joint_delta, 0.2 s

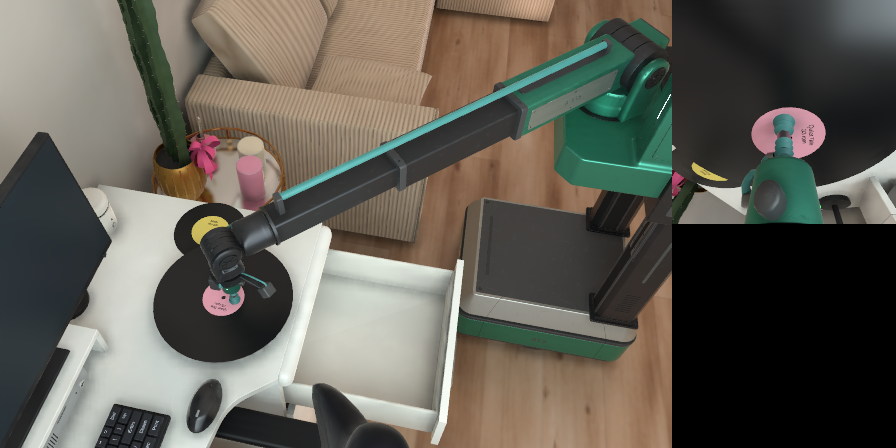R joints -41 86 271 255 0 -86 41, 807 658 778, 0 0 -100, 0 100 0, 0. Torso joints 545. Camera 453 1276 1949, 12 -59 -80, -98 -21 0

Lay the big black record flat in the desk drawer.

R494502490490509492505500
